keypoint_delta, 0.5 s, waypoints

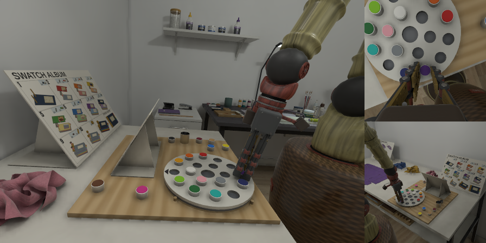R 191 247 426, -16 99 5, 32 1 95, 26. Base. Camera 299, 2 28 96, 100 -8 0

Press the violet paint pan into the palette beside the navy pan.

R501498500493499487503499516 B500500500
